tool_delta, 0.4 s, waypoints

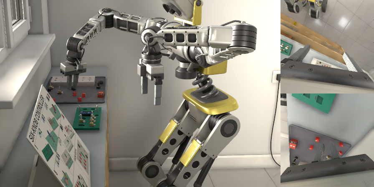R -310 617 1862, -13 98 15, -77 0 -64, 19. L 41 487 1374, 0 100 0, 34 0 -94, 110. Base. Camera 710, 0 33 94, 100 -1 0

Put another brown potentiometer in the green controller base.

R392480526488500439500 L500500500 B500500500
